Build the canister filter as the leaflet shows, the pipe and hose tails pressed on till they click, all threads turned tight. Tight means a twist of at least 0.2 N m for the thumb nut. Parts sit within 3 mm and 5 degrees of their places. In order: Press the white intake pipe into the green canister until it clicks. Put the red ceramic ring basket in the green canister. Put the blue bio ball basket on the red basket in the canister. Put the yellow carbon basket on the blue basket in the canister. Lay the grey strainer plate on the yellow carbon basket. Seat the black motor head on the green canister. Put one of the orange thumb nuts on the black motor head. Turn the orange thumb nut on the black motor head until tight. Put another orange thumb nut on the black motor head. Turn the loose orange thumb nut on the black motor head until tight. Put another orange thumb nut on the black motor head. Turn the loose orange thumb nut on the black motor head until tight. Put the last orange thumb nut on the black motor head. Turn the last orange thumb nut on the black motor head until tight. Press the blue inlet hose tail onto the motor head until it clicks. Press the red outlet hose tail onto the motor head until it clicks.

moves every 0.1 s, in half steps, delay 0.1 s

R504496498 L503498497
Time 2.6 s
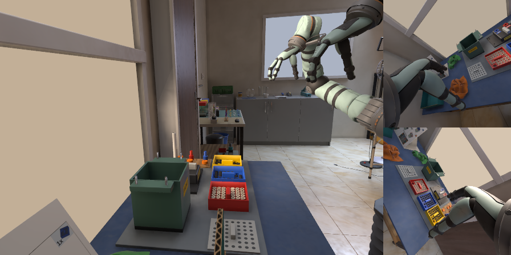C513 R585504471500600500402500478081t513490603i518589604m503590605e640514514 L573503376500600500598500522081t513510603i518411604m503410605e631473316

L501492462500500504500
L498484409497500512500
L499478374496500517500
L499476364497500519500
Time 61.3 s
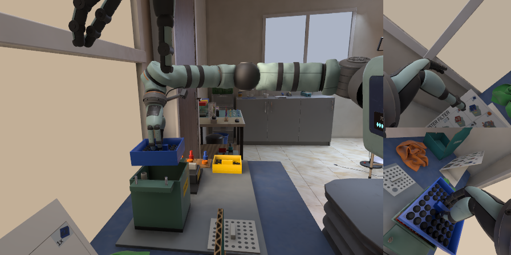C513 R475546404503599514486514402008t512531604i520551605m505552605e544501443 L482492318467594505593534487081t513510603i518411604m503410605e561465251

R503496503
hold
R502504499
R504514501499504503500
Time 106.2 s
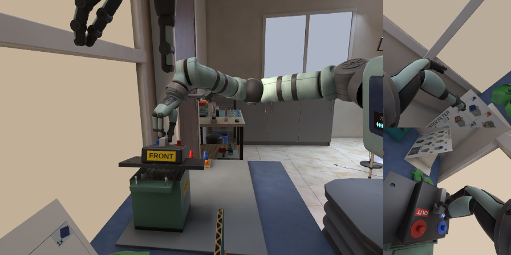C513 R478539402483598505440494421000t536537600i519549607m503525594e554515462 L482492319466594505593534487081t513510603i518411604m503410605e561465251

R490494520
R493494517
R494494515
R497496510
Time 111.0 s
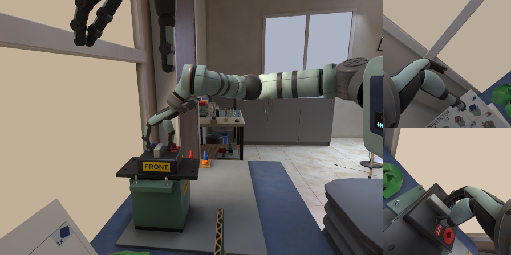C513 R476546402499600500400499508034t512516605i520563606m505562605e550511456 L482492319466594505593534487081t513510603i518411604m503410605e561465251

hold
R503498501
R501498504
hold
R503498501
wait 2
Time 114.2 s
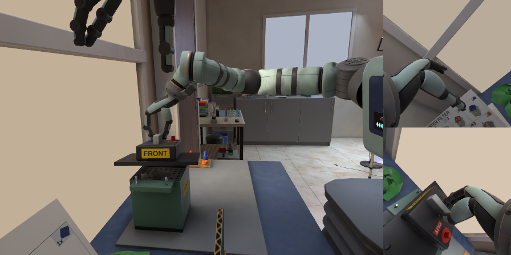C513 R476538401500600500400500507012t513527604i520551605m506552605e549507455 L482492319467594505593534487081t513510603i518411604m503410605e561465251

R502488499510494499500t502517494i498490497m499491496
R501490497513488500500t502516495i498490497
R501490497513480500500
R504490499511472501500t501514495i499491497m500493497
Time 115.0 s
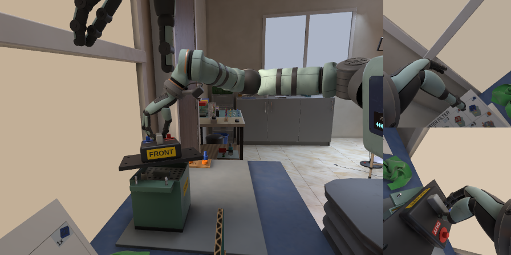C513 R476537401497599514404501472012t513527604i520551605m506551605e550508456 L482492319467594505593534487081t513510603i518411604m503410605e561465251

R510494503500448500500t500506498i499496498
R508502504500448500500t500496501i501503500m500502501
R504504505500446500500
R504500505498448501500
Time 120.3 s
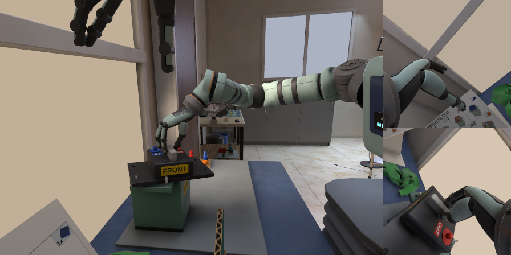C513 R483546397479598504408482464011t513528604i520551606m505551605e556520464 L482492319467594505593534487081t513510603i518411604m503410605e561465251

R504488501i498484493
R501482504500498500500
R499476504501498497500
R496472506503500497500
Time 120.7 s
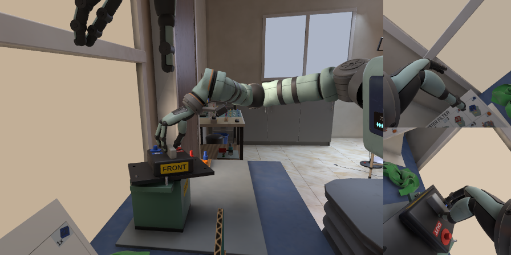C513 R483545398480598504409483463010t514528604i522550606m505550605e556520464 L482492319466594505593534487081t513510603i518411604m503410605e561465251

R492468507504500494500
R490468508506500492500
R486472509507500489500
R484474510507500489500
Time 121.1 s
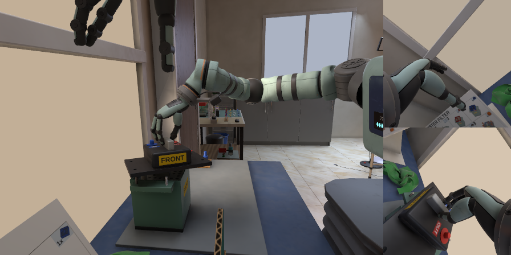C513 R480540399486599508408490463010t514527604i522550605m505550605e554515462 L482492319466594505593534487081t513510603i518411604m503410605e561465251

R484474510507502491500
R484476510507500491500
R489478506504500492500
hold
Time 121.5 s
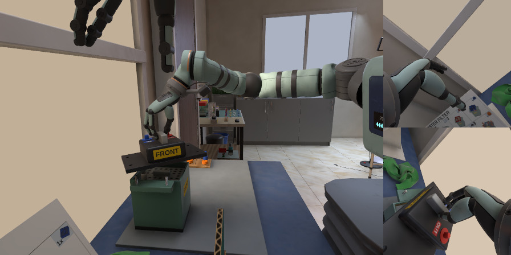C513 R476536402494599512407499463010t514527604i522550605m505550605e551510458 L482492319467594505593534487081t513510603i518411604m503410605e561465251

hold
hold
hold
R504492501503496501500
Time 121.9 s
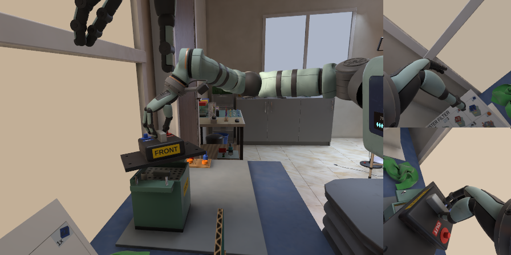C513 R476536402495599512407500463010t514527604i522550605m505550605e551509457 L482492319466594505593534487081t513510603i518411604m503410605e561465251

R504492501503490501500
R504492501501480502500
R506492500501472502500
R507492502501466502500
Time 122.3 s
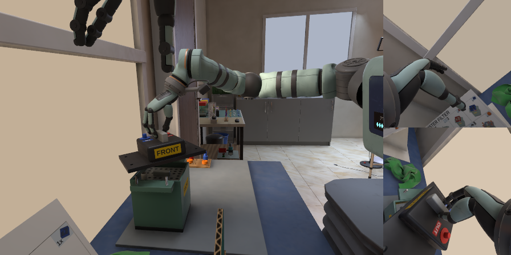C513 R476536402492599513412499453010t514527604i522550605m505550605e551510458 L482492319467594505593534487081t513510603i518411604m503410605e561465251

R507490502499462503500
R507492502501460502500
R508492504501458504500
R507492502499458504500
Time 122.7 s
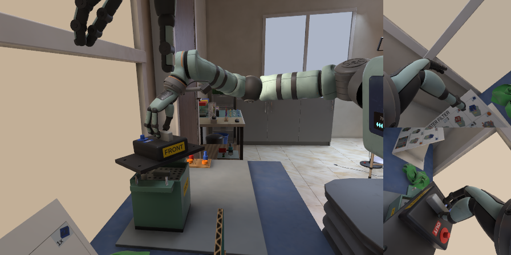C513 R477536402488599510429498429010t514527604i522550605m505550605e552513459 L482492319466594505593534487081t513510603i518411604m503410605e561465251

R506492504499458503500
R506492504501458502500
R507492502501460504500
R507494502499462504500
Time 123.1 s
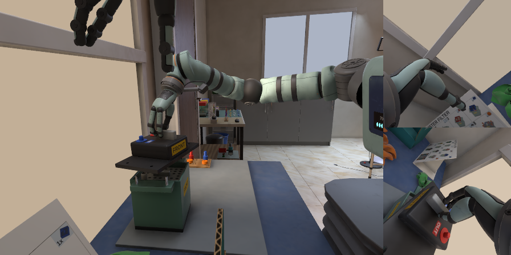C513 R477536403483598505456497410010t514527604i522550605m505550605e552515459 L482492319466594505593534487081t513510603i518411604m503410605e561465251

R506496504499466503500
R506498504501472502500
R505496502501478502500
R504496501500484500500
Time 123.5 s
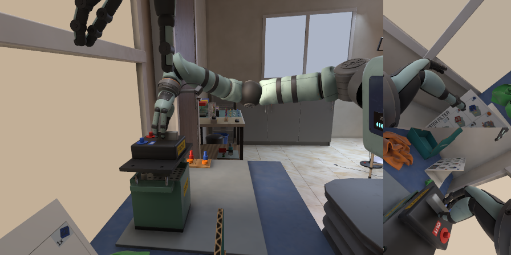C513 R477537403481598500478496402010t514527604i522550605m505550605e551517456 L482492319466594505593534487081t513510603i518411604m503410605e561465251

R504498501500490500500
hold
hold
hold
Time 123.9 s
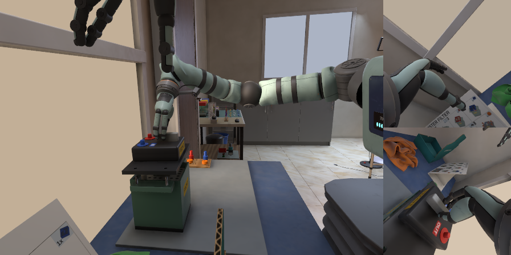C513 R477538403481598499485496401010t514527604i522550605m505550605e550517455 L482492319467594505593534487081t513510603i518411604m503410605e561465251

hold
hold
R504490501
hold
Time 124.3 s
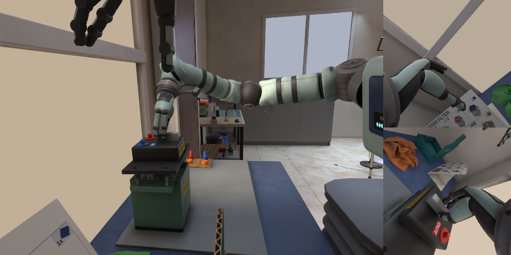C513 R477538403481598499485496401010t514527604i522550605m505550605e550517455 L482492319466594505593534487081t513510603i518411604m503410605e561465251

hold
hold
R506498498499500503500
R506504498498500505500
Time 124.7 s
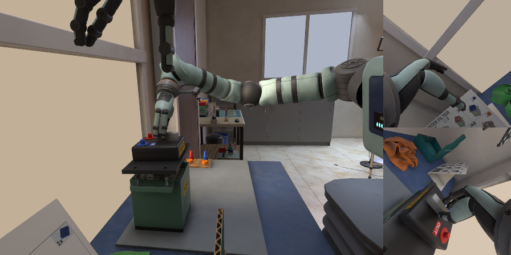C513 R478538403481598499485495401010t514527604i522550605m505550605e550517455 L482492319467594505593534487081t513510603i518411604m503410605e561465251

R506500500t502527489i495485494m500486493
hold
hold
hold
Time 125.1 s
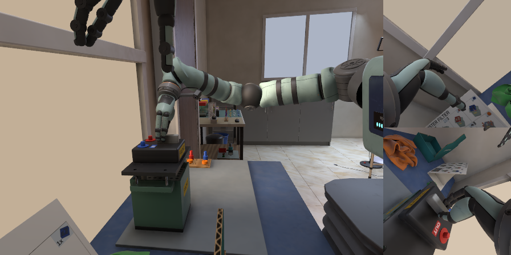C513 R478539403479598498485494401010t513527605i520549605m507550605e551519456 L482492319467594505593534487081t513510603i518411604m503410605e561465251

R504496499t502528488i498486495m497488494
R504500499503500501500
R504504501
R504506501
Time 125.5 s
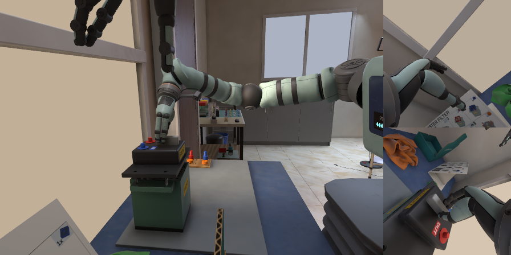C513 R478540403479598499485495401010t513527605i521549606m506550605e551519456 L482492319467594505593534487081t513510603i518411604m503410605e561465251

R504508501i497486494m498487493
R504508501
hold
hold
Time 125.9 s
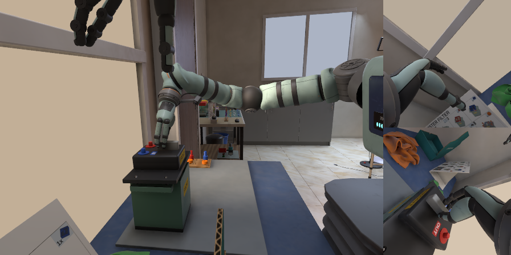C513 R478544403479598499485495401010t513527605i521549606m504550605e552521456 L482492319467594505593534487081t513510603i518411604m503410605e561465251

hold
R504502499m500486492
R506510498501500502500
hold
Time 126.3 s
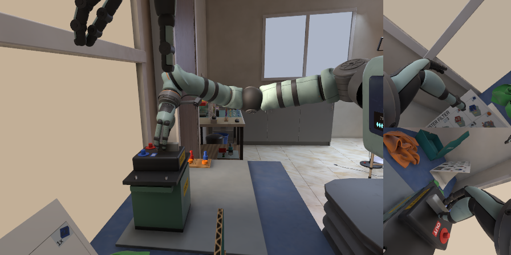C513 R478545403479598499485495401010t513527605i521549606m504550605e552522456 L482492319466594505593534487081t513510603i518411604m503410605e561465251

R504494501
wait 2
R504496501t501515495i498493497m500493496
Rt500501500i500499500m500499500
Rt500499500i500501500m500501500
R503496501t500499500i500502500m500502500
Rt500499500i500502500m500502500
Rt500498500i500503500m500503500
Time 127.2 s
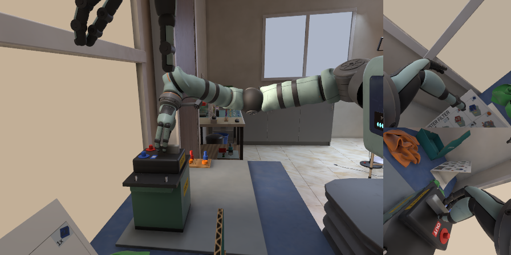C513 R478546403478598499485495401015t512524605i521551606m504552606e552523456 L482492319466594505593534487081t513510603i518411604m503410605e561465251

Rt500493499i500508500m500508500
Rt500489499i500513499m500513499
Rm501511499
Rm501507500
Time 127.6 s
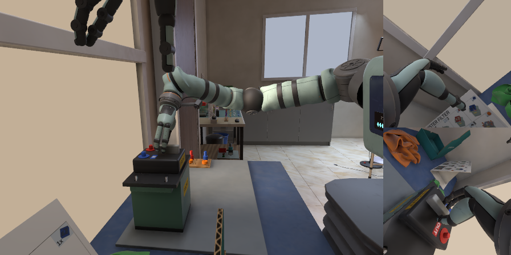C513 R478546403478598499485495401031t512517605i521560605m504561605e552523456 L482492319466594505593534487081t513510603i518411604m503410605e561465251

hold
Ri499501500
hold
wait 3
R503480501
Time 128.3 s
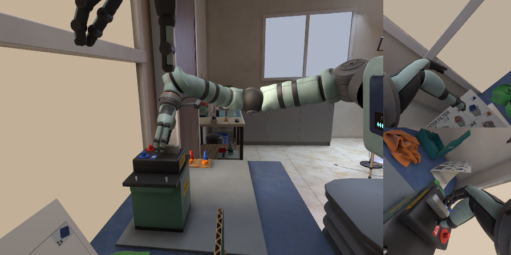C513 R478546403478598499485496401040t512513604i520565605m505566605e552523456 L482492319466594505593534487081t513510603i518411604m503410605e561465251

R503452501
R504450499
R504474499
hold
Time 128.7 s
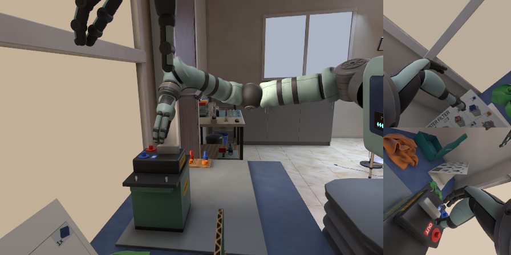C513 R478539403478598499485496401040t512513604i520565605m505566605e551519456 L482492319466594505593534487081t513510603i518411604m503410605e561465251

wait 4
R503498501
hold
hold
hold
R503494501 L503494501
Re495504498 Le496508501
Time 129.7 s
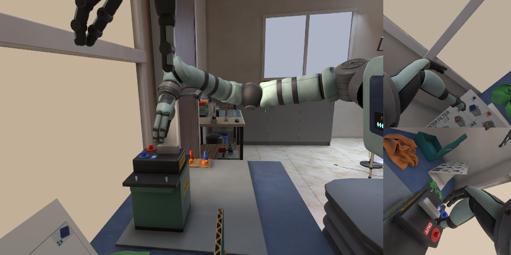C513 R478539403478598499485495401040t512513604i520565605m505566605e551519456 L482492319466594505593534487081t513510603i518411604m503410605e561465251

Re492510501 L504494501e494516502
R502496499e491514503 Le494522502
Re489514504 Le493526505
Re487518505 Le493530505
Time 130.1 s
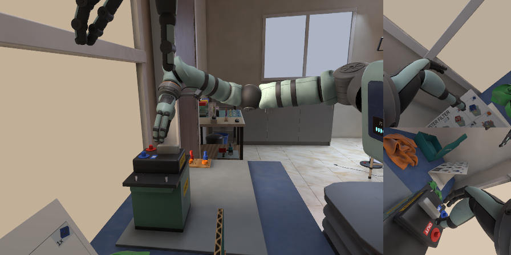C513 R478539403478598499485495401040t512513604i520565605m505566605e549521457 L482491319467594505593534486081t513510603i518411604m503410605e560470252

Re485520505 Le491532505
Re485520505 Le489534506
Re485520505 Le489532506
Re486518503 L504496501e487530506
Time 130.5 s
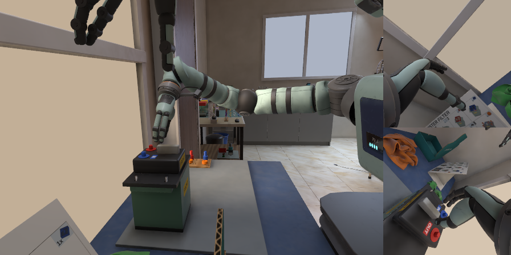C513 R478539403478598499485496401040t512513604i520565605m505566605e546526459 L482491319467594505593534486081t513510603i518411604m503410605e558477252

R504496501e488516502 Le487526506
R504498501e490514501 L503498501e489520506
Re491510499 L503498501e491514505
R503498501 Le493508504
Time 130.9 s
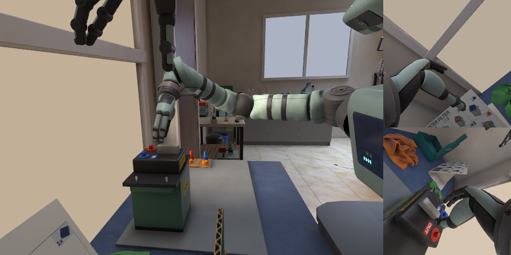C513 R478539403478598499485496401040t512513604i520565605m505566605e545528460 L482492319467594505593534487081t513510603i518411604m503410605e557481253

hold
hold
R520486552499522498500
R535480602496542495500
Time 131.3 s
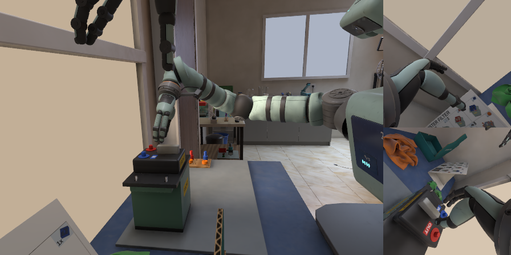C513 R478538403478598499485495401040t512513604i520565605m505566605e544529460 L482491319466594505593534487081t513510603i518411604m503410605e557482253

R544494620494548494500
R544516622493550492500
R540540615495548491500
R535558607496544493500
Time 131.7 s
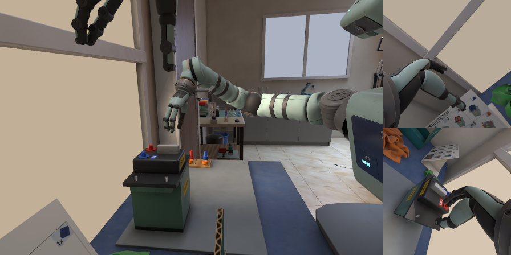C513 R486538427482598502451493413040t512513604i520565605m505566605e561529478 L482491319466594505593534486081t513510603i518411604m503410605e557482253

R535566602496542493500
R536564604497542492500
R536564604497544492500
R538564603496544493500
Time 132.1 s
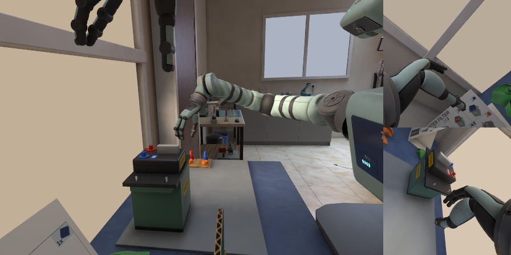C513 R494552451488599503425493434040t512513604i520565605m505566605e580532490 L482492319466594505593534486081t513510603i518411604m503410605e557482253

R538564603496542493500
R536564604496542495500
R536566604498544494500
R536564604497544492500
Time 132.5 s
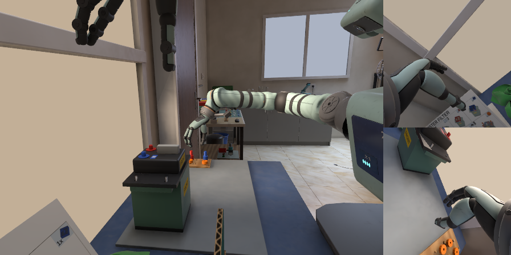C513 R502567474494600502408495462040t512513604i520565605m505566605e597530495 L482492319466594505593534486081t513510603i518411604m503410605e557482253

R536564604496544493500
R535558596498540494500
R522536558499524496500
R508510516
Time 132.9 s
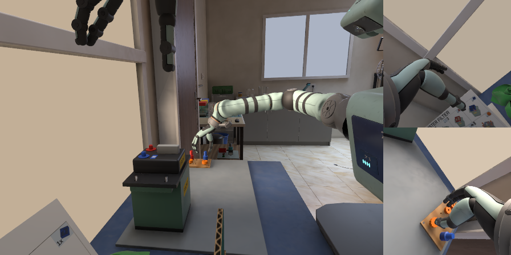C513 R510582497499600500400499494040t512513604i520565605m505566605e606528496 L482492319466594505593534486081t513510603i518411604m503410605e557482253

R502498499502502499500
hold
hold
hold
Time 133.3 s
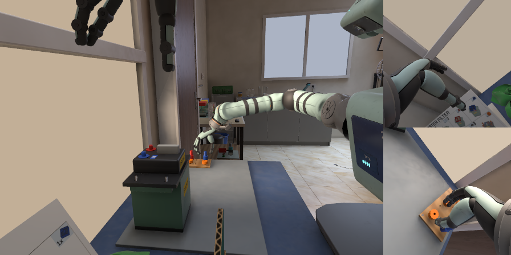C513 R510583499500600500400500498040t512513604i520565605m505566605e606528496 L482492319466594505593534486081t513510603i518411604m503410605e557482253

hold
R501496496
R501494496
hold
hold
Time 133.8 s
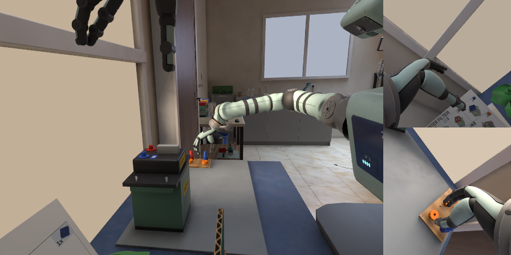C513 R510583499500600500400500498040t512513604i520565605m505566605e606528496 L482492319466594505593534486081t513510603i518411604m503410605e557482253

hold
R503522497
R503548497
R502550499
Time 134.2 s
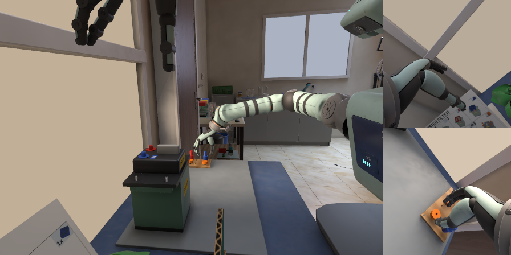C513 R510587499500600500400500498040t512513604i520565605m505566605e606529496 L482492319466594505593534487081t513510603i518411604m503410605e557482253

R502540499
R502522499
hold
hold
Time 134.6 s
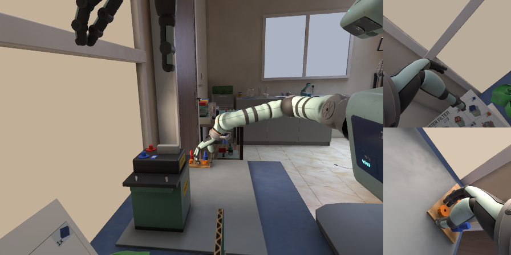C513 R510595499500600500400500498040t512513604i520565605m505566605e605535496 L482492319466594505593534486081t513510603i518411604m503410605e557482253

hold
Rt500505500i500495500m500495500
hold
Rt500505500m500495500
Rt500504500i500496500m500495500
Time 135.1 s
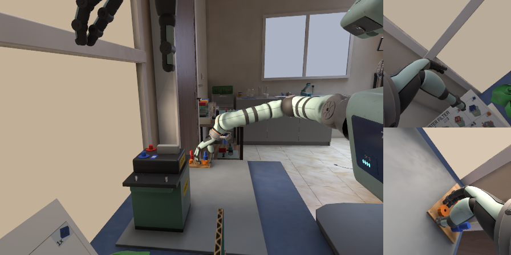C513 R510594499500600500400500498033t512516604i520561605m505562605e605535496 L482492319466594505593534486081t513510603i518411604m503410605e557482253

Rt500504500i500496500m500495500
Rt500504500m500495500
Rt500504500i500496500m500495500
Rt500504500i500496500m500495500
